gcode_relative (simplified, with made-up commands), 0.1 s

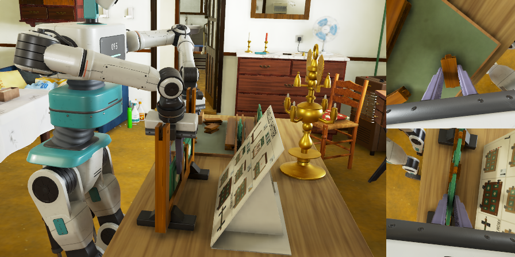R 451 -314 121, -3 29 -96, 100 9 0, 17. L 360 230 29, 0 1 -100, -66 -76 0, 35. Base. Camera 725 -1309 546, -21 93 -29, 97 23 3

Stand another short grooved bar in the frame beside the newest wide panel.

T1 G91 G1 X0.0 Y0.0 Z0.0 A0.0 B0.0 C0.0 S47.7
T2 G91 G1 X0.0 Y0.0 Z0.0 A0.0 B0.0 C0.0 S0.3
